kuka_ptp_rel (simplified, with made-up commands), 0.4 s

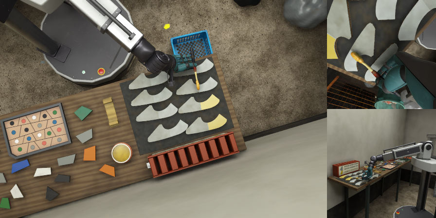R joints 13 73 91 35 -58 119, 703 -32 857, 76 57 -32, -32 -10 -94, 6, tips 15 37 122, 21 59 122, 4 56 122, -12 53 119, -28 55 107. Torso joints 698. Base. Camera 727 -357 2144, -4 8 -100, 90 44 0

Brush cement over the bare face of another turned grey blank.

PTP_REL {A1 -5.40, A2 0.84, A3 47.3, A4 -3.07, A5 2.20, A6 5.82}
GRIP(0.0)
